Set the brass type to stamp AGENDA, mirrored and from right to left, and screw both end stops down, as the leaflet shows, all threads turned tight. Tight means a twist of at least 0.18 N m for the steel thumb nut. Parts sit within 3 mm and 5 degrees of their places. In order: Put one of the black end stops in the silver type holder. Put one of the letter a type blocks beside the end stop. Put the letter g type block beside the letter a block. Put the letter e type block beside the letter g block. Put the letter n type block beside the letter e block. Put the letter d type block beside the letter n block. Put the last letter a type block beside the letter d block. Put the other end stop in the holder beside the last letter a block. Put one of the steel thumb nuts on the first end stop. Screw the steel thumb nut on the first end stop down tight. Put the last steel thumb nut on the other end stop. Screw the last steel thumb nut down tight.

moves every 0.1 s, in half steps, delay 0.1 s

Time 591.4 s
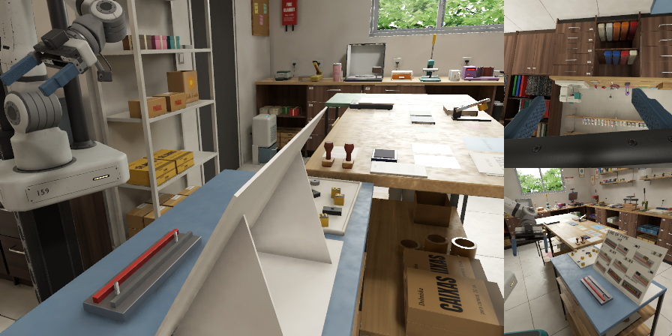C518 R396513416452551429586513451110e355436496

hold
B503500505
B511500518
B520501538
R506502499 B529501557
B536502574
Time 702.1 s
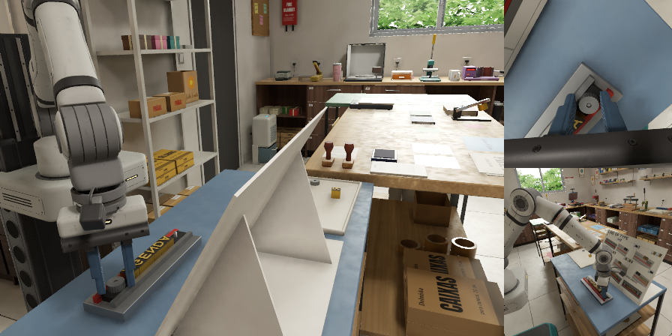C518 R449582362500600500409500460029e412466422

R496498500500612500500
R494498501500620500500
R495498503500622500497
R495498503500622500500
R496498505500622500500
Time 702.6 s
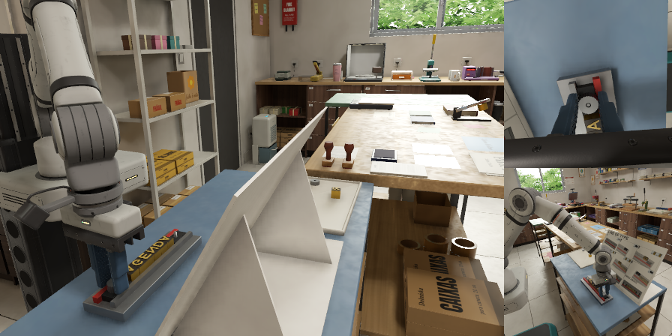C518 R448583362500600500417500556025e411465423

R498498504500606500505
R501498502499522498500
R503498498499432498500
R502500496500388500500
R502500496500380500500
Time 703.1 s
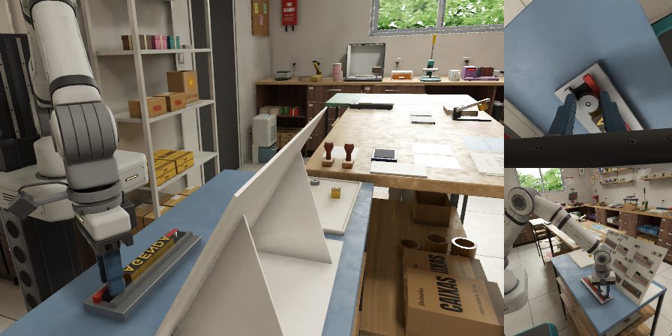C518 R448582362500600500430501571030e411465423

R505500497500378500500
R506500499500378500500
R505500501500380500500
R504500502500396500493
R500498500500474500500
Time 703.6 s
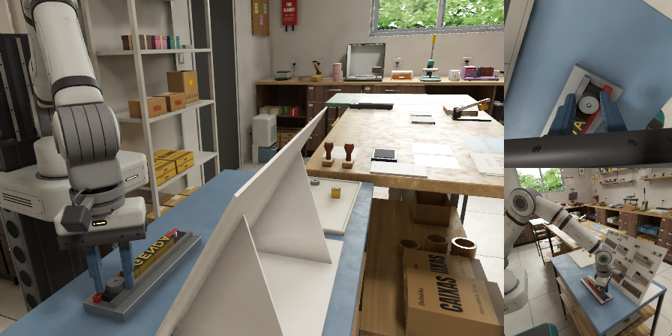C518 R449582362501600500405501470030e411466422

R497500499501562502500
R495500499500606500500
R496500500500616500500
R494500501500616500497
R495500503500616500500
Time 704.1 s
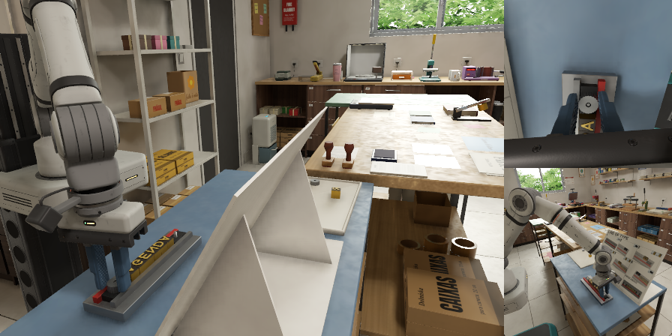C518 R448582362500600500405500533025e411466422

R496500505500616500500
R498500504500608500500
R499500503500568500500
R498498501500526500500
hold
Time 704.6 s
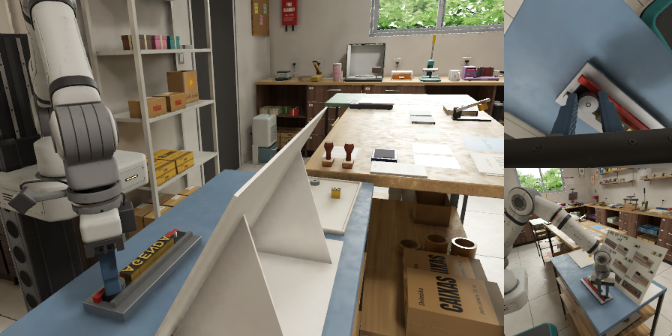C518 R448583363500600500460500592026e411465423

hold
R501502497500452500505
R502506496500406500500
R504506495500386500500
R505502497500386500500
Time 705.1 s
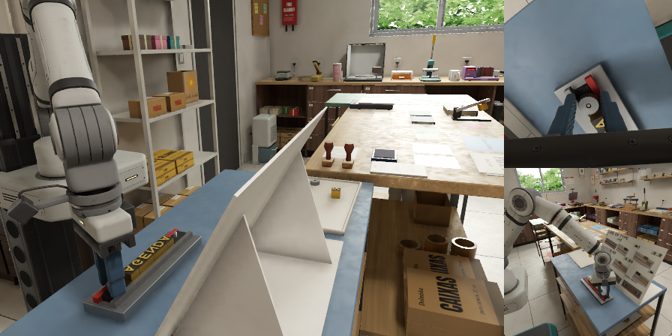C518 R448583362500600500425500567030e411465422

R504500500500386500500
R504500500500386500500
R504500500500384500500
R504498502500396500488
R501498502500460500500
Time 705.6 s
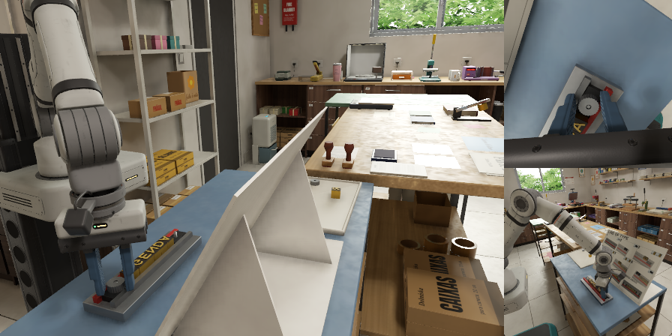C518 R449583362500600500405500468030e412466422

R498500501500532500500
R497500499500582500500
R496500500500606500500
R497500502500616500492
R498500504500612500500
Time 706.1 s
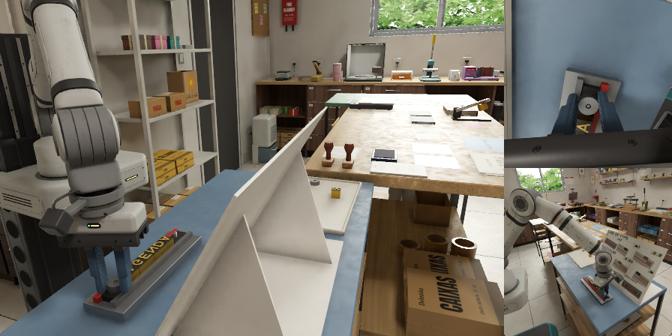C518 R448583362500600500401500516025e411466422

R498500504500590500500
R498500501500562500500
R500500500500532500500
hold
R500500500500504500504
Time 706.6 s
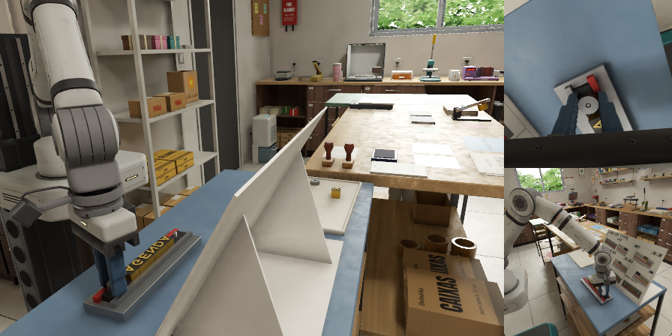C518 R448583362500600500426500568024e411466422

hold
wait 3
R500500500500526500500
R498500501500550500500
R498500501500556500500
R500500500500548500500
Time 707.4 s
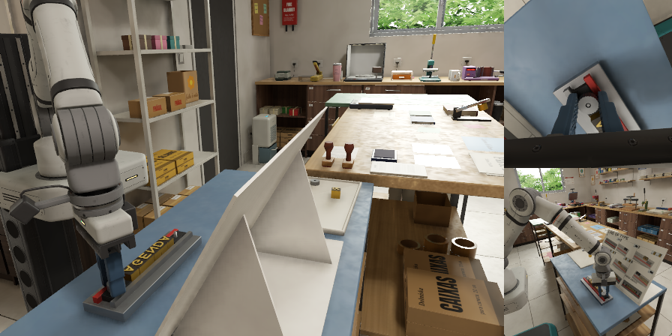C518 R448583362500600500435500576025e411466422

R501498502500528500500
R500498500500510500500
hold
hold
hold
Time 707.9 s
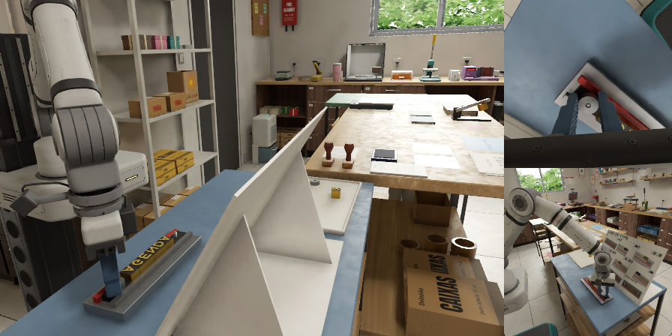C518 R448583363500600500459500591024e411466422

hold
hold
hold
R500496500500500500511
hold
hold
R500498500
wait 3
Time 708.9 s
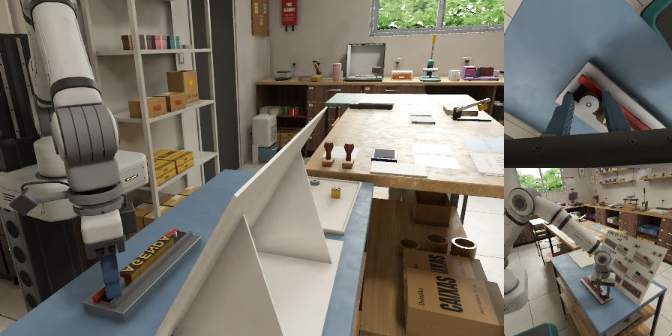C518 R448583362500600500459500591035e411465423

hold
hold
hold
R498502501
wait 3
R500486500
R505472504499500498505
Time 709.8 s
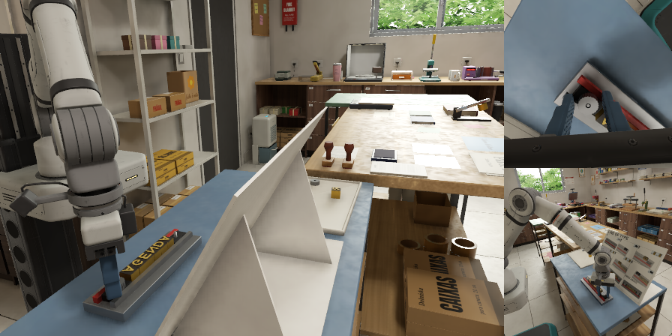C518 R448583363500600500459500591035e411465422

R518458522
R534452545500500500500
R553456571
R567468590
R576480597
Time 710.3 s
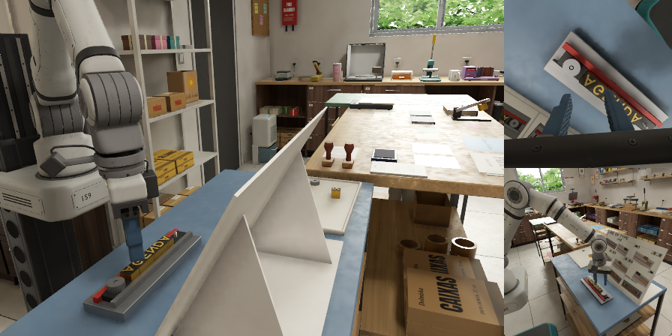C518 R456573374500600500459500591040e411459431

R577486599
R578490600502498499500
R576494602
R578496600500498500500
R579496599
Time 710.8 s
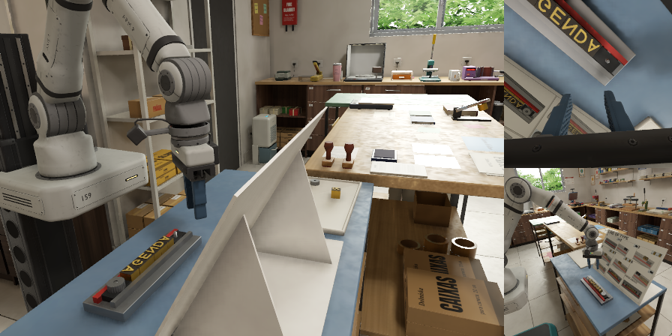C518 R475570398500600500458500591040e419455445

R579496599502498499500
R578498600
R578500600502498499500
R579500599
R580500597
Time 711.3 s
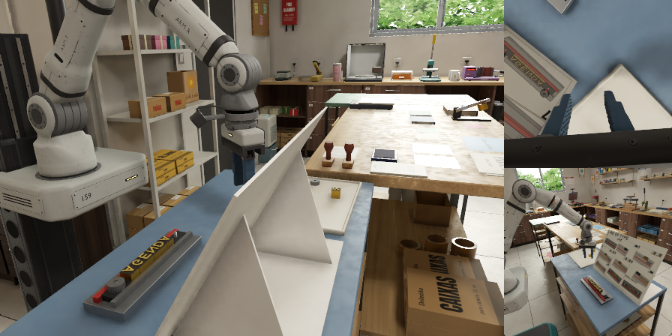C518 R496569424500600500457500590040e429456457

R578500598500498500500
R578502598
R581502598502498499500
R582504596
R580506597
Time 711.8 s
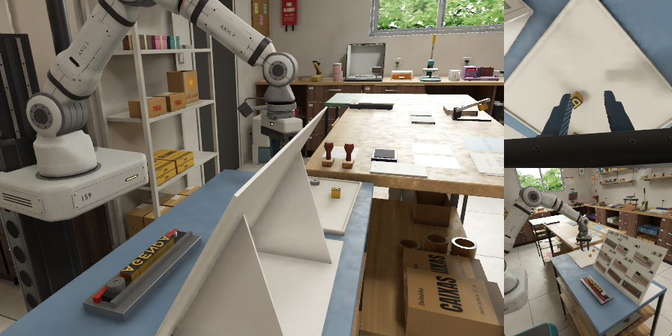C518 R517569450500600500455500590040e441463468

R580510597
R578516593
R570528580500498500500
R555536563
R534536538
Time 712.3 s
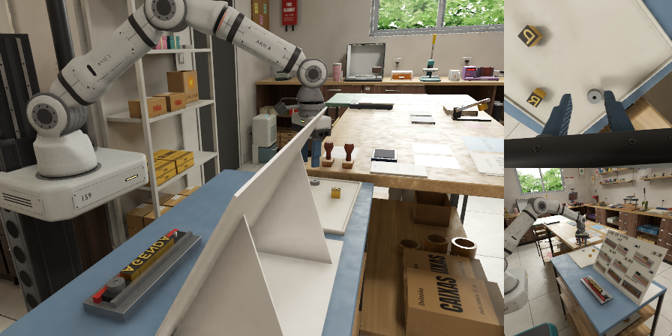C518 R539574476499600500455500589040e454477479

R515528517
R502514503
R500504500
hold
hold
R500508500
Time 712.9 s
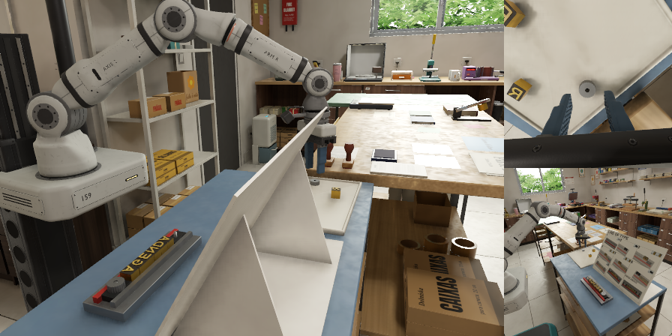C518 R543579479500600500455500589040e459483481

R502520499
R500534500
R500538500
R500528500
R500516500
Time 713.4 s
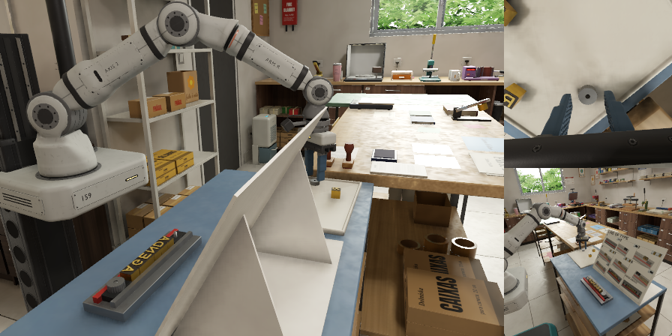C518 R543585479500600500455500589040e461486481

hold
hold
R500498500501500497460
R500500500
R500502500500500500500
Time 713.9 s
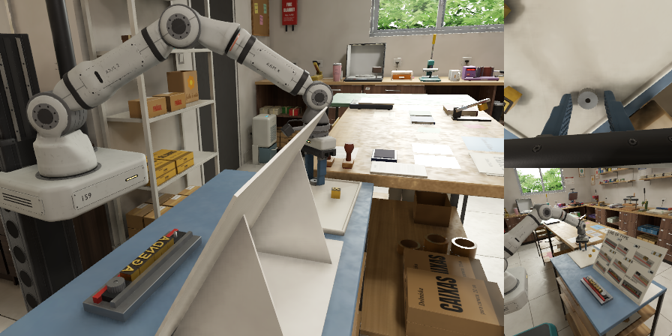C518 R543588479500600500454500589040e461486481

hold
R498500501
hold
hold
hold
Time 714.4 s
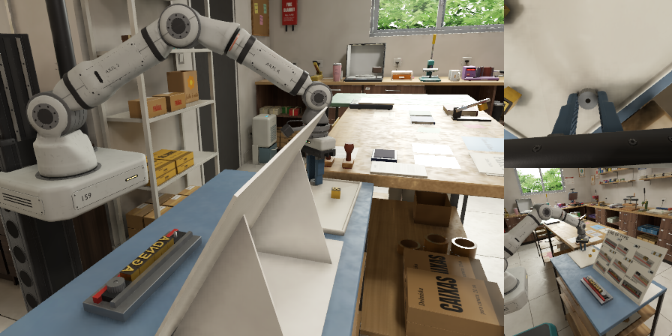C518 R543588479500600500455500589024e461486481

R500486500
R498472497
R484452484500494500500
R466440466500488500500
R442444441500480500500
R422460423500474500500
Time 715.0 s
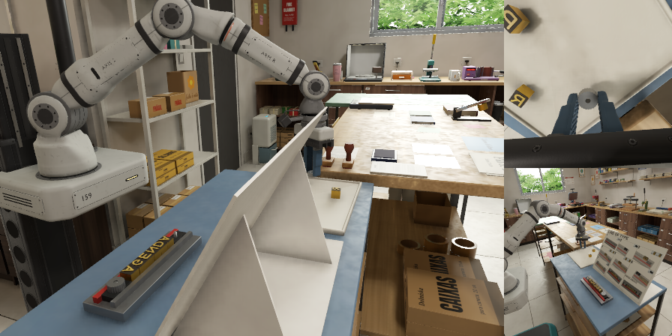C518 R540579476501600500451500587024e457479480

R412472413500468500500
R411478411498464501500
R411484411499460503500
R411490411499458503500
R410492409500458500500
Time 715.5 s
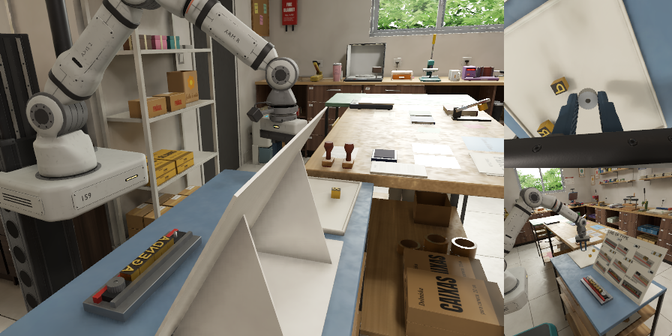C518 R517572454501600500427500568024e441463469

R408494410500456500500
R409496412498456501500
R411500411498458501500
R411502411498458501500
R408504410498460501500
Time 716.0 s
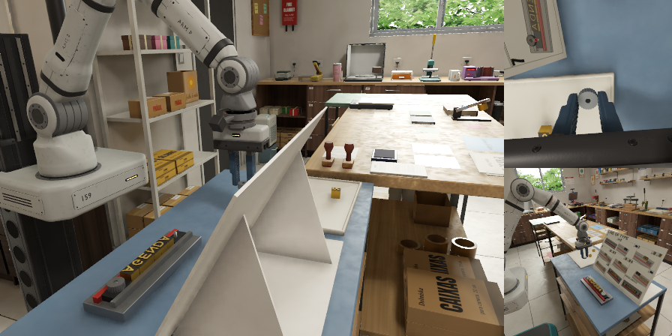C518 R495571433501600500408501538024e427454460

R408508410498464501500
R412512413498468501500
R421518421498474501500
R434522435499480503500
R456522456501488502500
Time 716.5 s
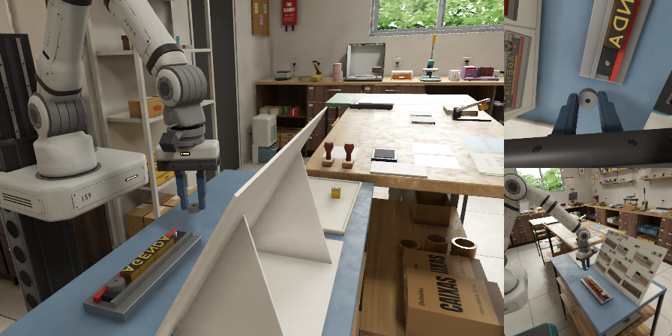C518 R471573410501600500400501506024e416452449

R476520475500494500500
R489512490
hold
hold
R503500501
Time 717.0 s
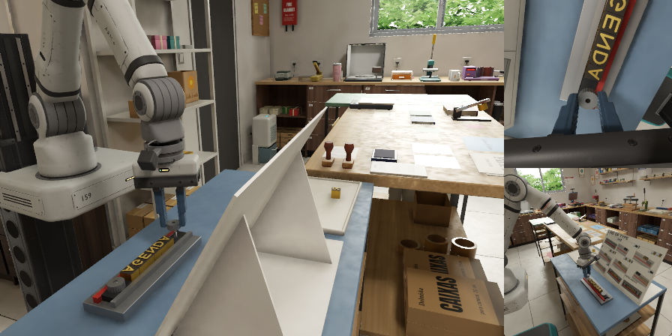C518 R463578402500600500400500498024e415453445

hold
hold
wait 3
R502504499
R500508500
R500510500
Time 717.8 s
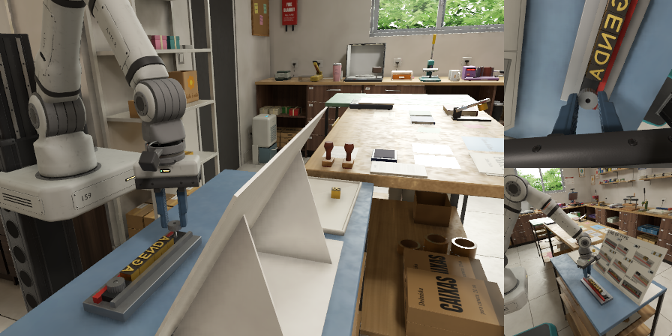C518 R463578401500600500400500498024e416453445

R500508500
R500508500
R500508500
R501510502
R500510500
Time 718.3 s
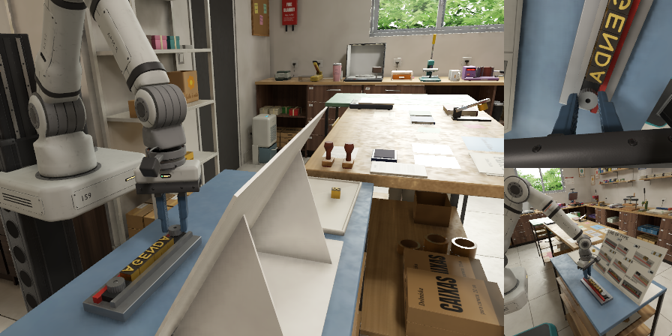C518 R463581401500600500400500498024e417455444

R501506502
R501504502
hold
hold
R502504499500536500500
R502502499500574500500
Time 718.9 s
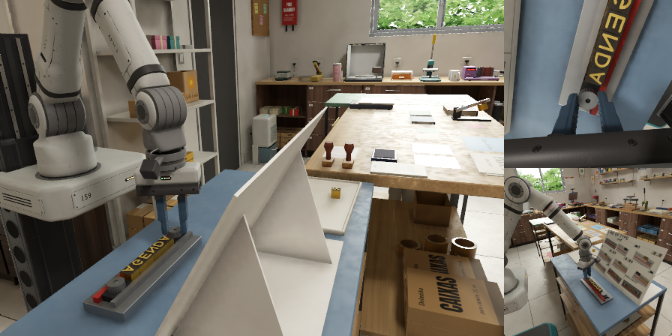C518 R463582401500600500400500500024e417455443

R502502499500596500500
R502502499500602500500
R502502499500596500500
R502502499500572500510
R502502499500504500506
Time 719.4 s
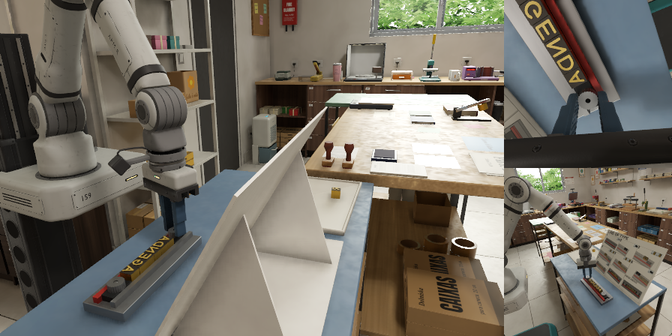C518 R463582401500600500433500574024e417455443

R500502500500438500500
R499500503500406500500
R500498504500398500500
R501498506500398500500
R497500506500398500500
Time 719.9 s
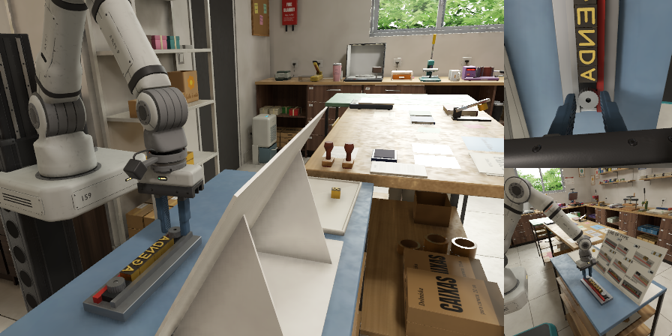C518 R463582402500600500402500521030e418455443

R495500503500398500500
R496500500500412500493
R500500500500490500500
R503500501500572500500
R505498501500612500500
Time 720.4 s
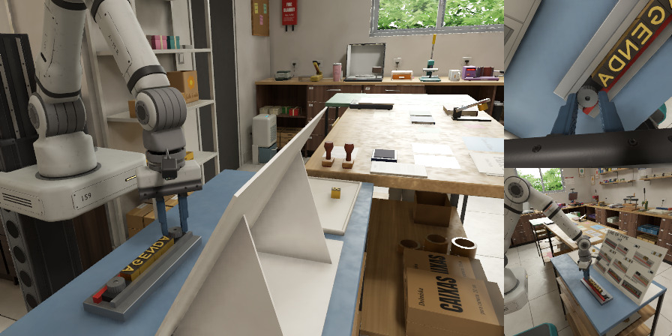C518 R463582402500600500404500472026e417455444

R507498500500622500500
R507498500500624500497
R506498499500622500500
R507498496501622497500
R505498497501606497505
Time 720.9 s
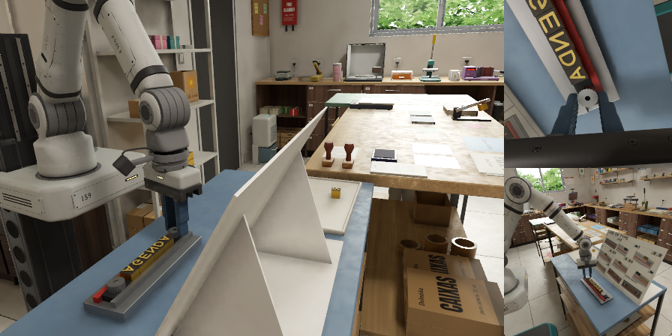C518 R464582402499600500424499565025e418455444

R504498500500524500500
R501500502500434500500
R496500505499388498500
R493500504499380498500
R495500503500378500500
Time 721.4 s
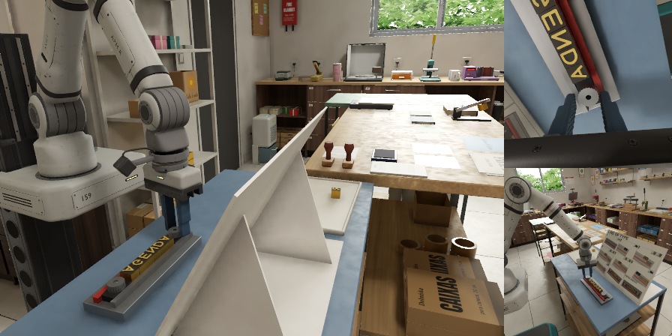C518 R464582402500600500416500554030e418455444

R496500500500378500500
R495500499500380500500
R495498499500396500492
R498500501500478500500
R503500501500566500500
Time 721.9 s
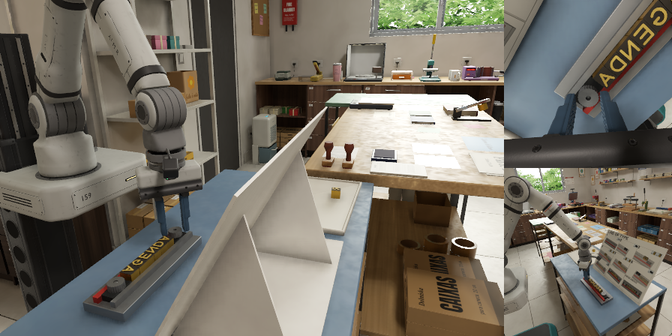C518 R463582402500600500408500460030e417455444

R505500501500612500500
R507500500500622500500
R507500500500622500500
R506500499500622500500
R506500499502622499500
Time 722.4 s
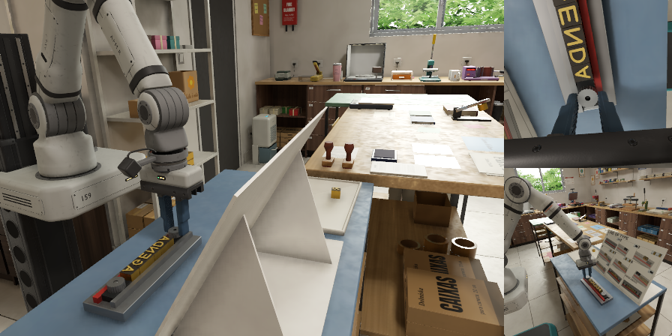C518 R464582402500600500412500547025e418455444

R505498497502604499505
R504500500500522500500
R502500503500434500500
R496500505500390500500
R495500503499380498500
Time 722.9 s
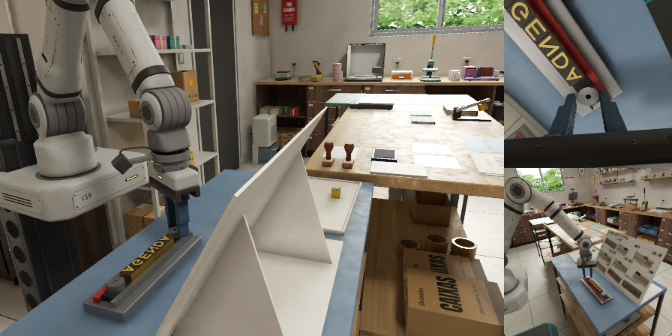C518 R464582402500600500430500571030e418455443

R494500501499378498500
R494498501500378500500
R493498500501380502500
R495500499500396500493
R500500500500474500500
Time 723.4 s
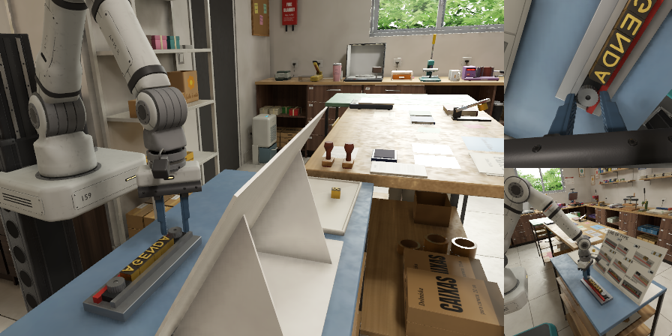C518 R463582403500600500402500480030e417455444

R503500501500562500500
R505500501500606500500
R507498500500616500500
R507498500500616500500
R506498499502616499500
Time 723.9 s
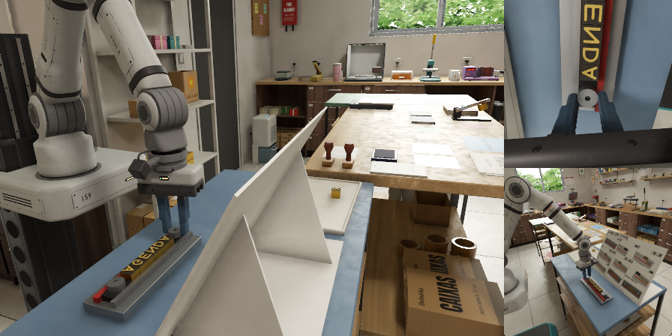C518 R463582402500600500405500532025e418455444

R506498499502616499500
R505498497500608500500
R505498497500568500500
R504498500499526498500
hold
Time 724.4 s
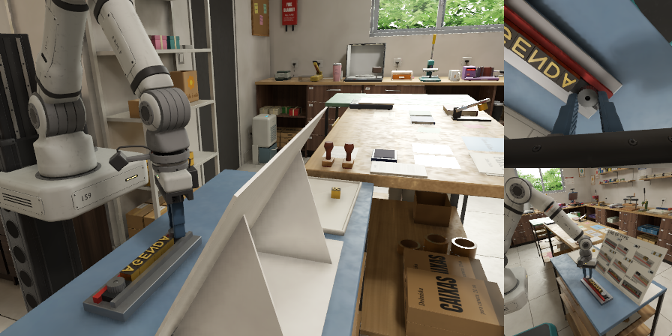C518 R464582402500600500460499592025e418456443

hold
R501500502500452500505
R500500504500406500500
R498500504500384500500
R495498503502384499500
